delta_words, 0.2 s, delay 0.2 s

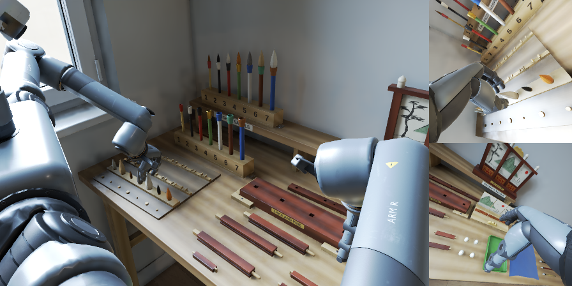R 239 449 438, 0 100 0, 87 0 50, 96, tips 17 -13 122, 29 106 123, 6 107 125, -18 107 121. L -246 636 940, -29 95 14, -43 0 -90, 24, tips 16 -27 123, 25 -68 125, 6 -67 124, -13 -40 67. Base. Camera 711, -2 49 87, 100 5 0

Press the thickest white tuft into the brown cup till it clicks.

R right 0t500500500 L down 29 tipaway 0 close 8t500495500i499506499m500504500r500500499 B500500500
